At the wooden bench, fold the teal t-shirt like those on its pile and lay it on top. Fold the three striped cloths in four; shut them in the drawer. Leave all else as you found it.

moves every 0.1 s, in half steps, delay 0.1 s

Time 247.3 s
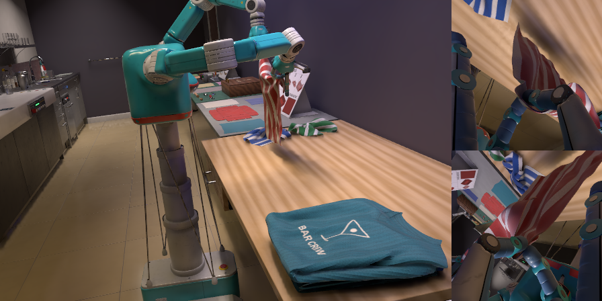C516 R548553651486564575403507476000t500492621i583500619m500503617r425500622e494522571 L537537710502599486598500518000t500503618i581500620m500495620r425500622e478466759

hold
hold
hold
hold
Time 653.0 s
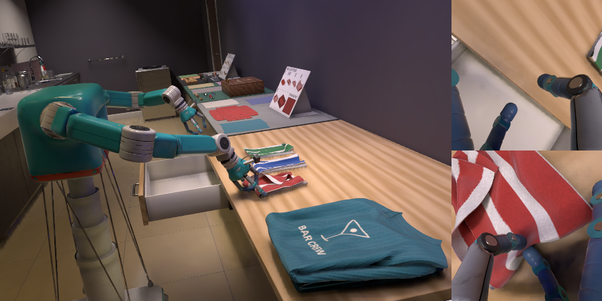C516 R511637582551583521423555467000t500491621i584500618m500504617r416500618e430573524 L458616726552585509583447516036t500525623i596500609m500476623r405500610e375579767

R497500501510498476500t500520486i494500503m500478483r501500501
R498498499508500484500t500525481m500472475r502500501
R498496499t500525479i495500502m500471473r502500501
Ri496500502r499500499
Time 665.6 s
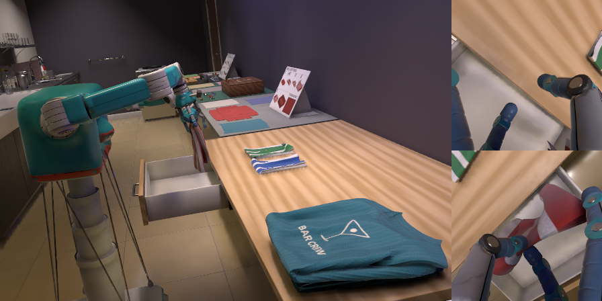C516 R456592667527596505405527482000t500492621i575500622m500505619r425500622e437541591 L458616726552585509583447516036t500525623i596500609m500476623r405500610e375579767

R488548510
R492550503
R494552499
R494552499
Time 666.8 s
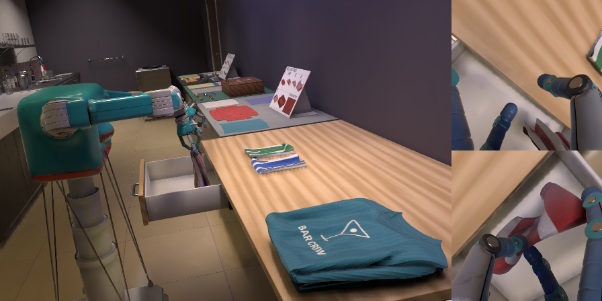C516 R454621669527596505405527482000t500492621i575500622m500505619r425500622e436558594 L458616726552585509583447516036t500525623i596500609m500476623r405500610e375579767

hold
hold
hold
hold
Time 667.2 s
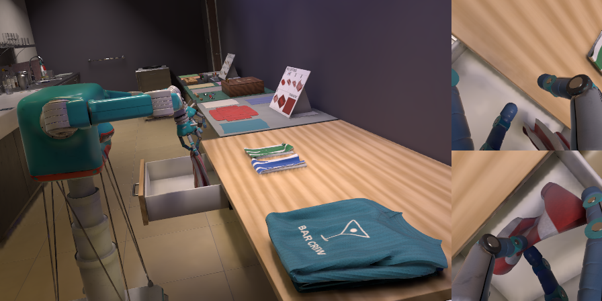C516 R454621669527596505405527482000t500492621i575500622m500505619r425500622e437558594 L458616726552585509583447516036t500525623i596500609m500476623r405500610e375579767

hold
hold
hold
hold
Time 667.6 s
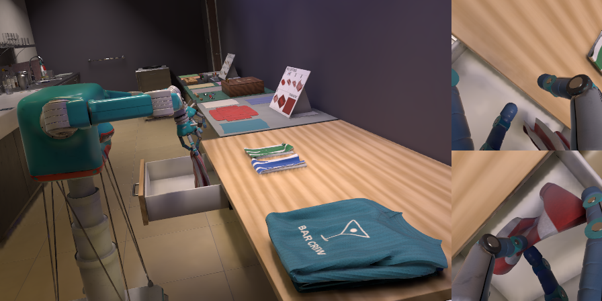C516 R454621669527596505405527482000t500492621i575500622m500505619r425500622e437558594 L458616726552585509583447516036t500525623i596500609m500476623r405500610e375579767

hold
hold
hold
hold
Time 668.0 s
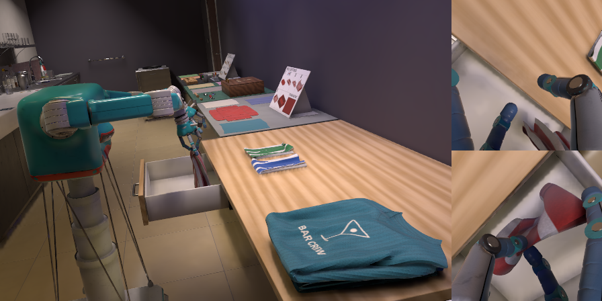C516 R454621669527596505405527482000t500492621i575500622m500505619r425500622e437558594 L458616726552585509583447516036t500525623i596500609m500476623r405500610e375579767

hold
hold
hold
hold
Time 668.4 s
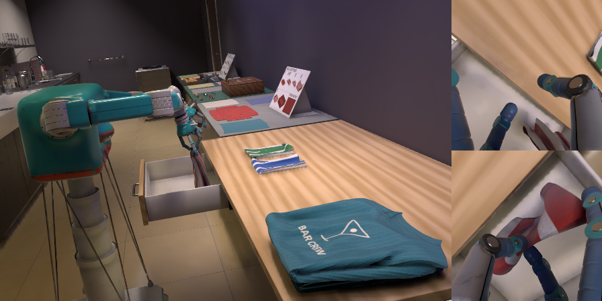C516 R454621669527596505405527482000t500492621i575500622m500505619r425500622e437558594 L458616726552585509583447516036t500525623i596500609m500476623r405500610e375579767

hold
R504496500
R509496500
R514496503
R519496503
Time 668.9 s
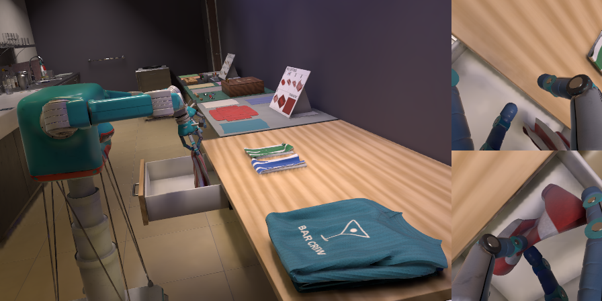C516 R456621669527596505405527482000t500492621i575500622m500505619r425500622e436558594 L458616726552585509583447516036t500525623i596500609m500476623r405500610e375579767

R520496504
R520496504
R520494504
R520494504
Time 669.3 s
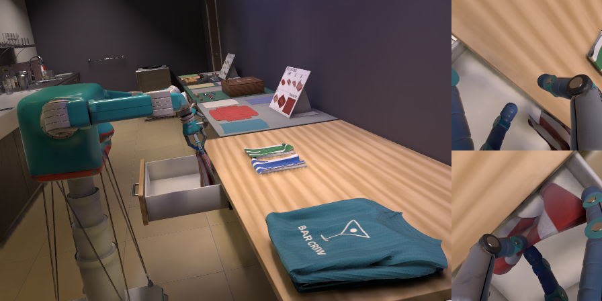C516 R461621670527596505405527482000t500492621i575500622m500505619r425500622e436559596 L458616726552585509583447516036t500525623i596500609m500476623r405500610e375579767

R514496503
R508496502
R504496500
hold
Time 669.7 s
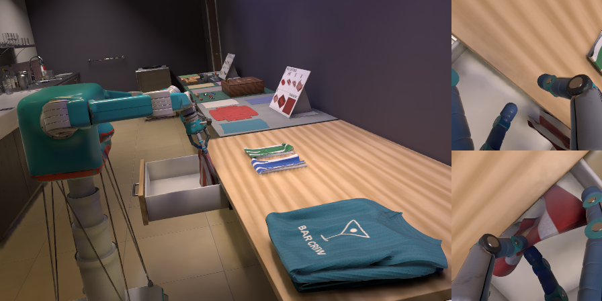C516 R464621671527596505405527482000t500492621i575500622m500505619r425500622e435559597 L458616726552585509583447516036t500525623i596500609m500476623r405500610e375579767

hold
hold
R494504499
R489510499
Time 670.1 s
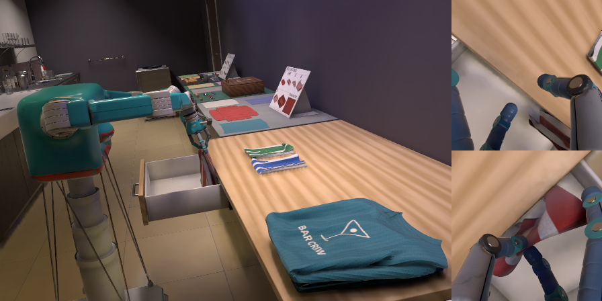C516 R464621671527596505405527482000t500492621i575500622m500505619r425500622e435559597 L458616726552585509583447516036t500525623i596500609m500476623r405500610e375579767

R488516498
R486518497
R481520497
R480522496
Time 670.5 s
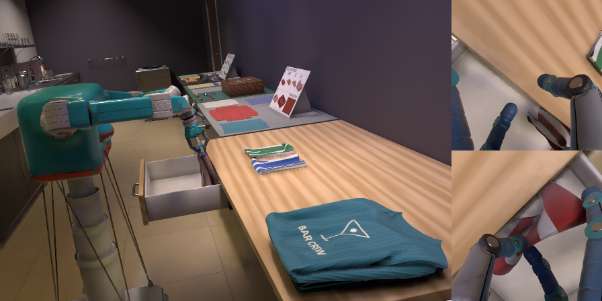C516 R461625670527596505405527482000t500492621i575500622m500505619r425500622e435561596 L458616726552585509583447516036t500525623i596500609m500476623r405500610e375579767

R480522496
R480520496
R477520497
R477520497501500498500
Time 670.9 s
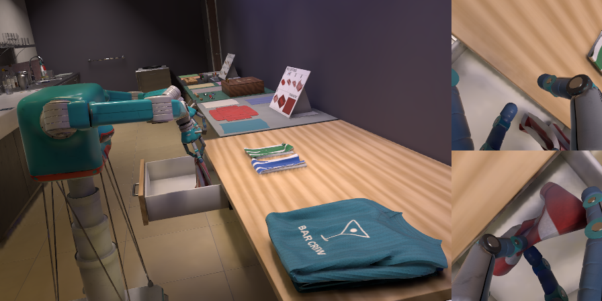C516 R457630669527596505405528482000t500492621i575500622m500505619r425500622e435563596 L458616726552585509583447516036t500525623i596500609m500476623r405500610e375579767

R475520496
R478518495499500497500
R478518495500500496500
R475518496
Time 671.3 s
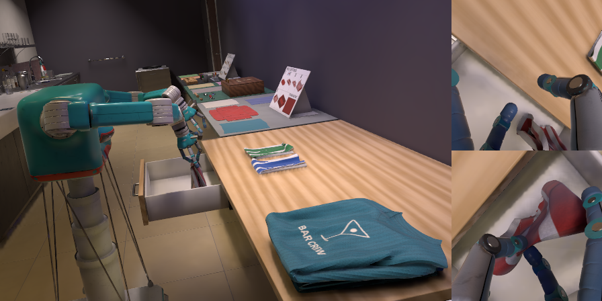C516 R453635669529596505406529482000t500492621i575500622m500505619r425500622e435566595 L458616726552585509583447516036t500525623i596500609m500476623r405500610e375579767

R475518496501500498500
R475520496502500496500
R475520496500500496500
R475518496
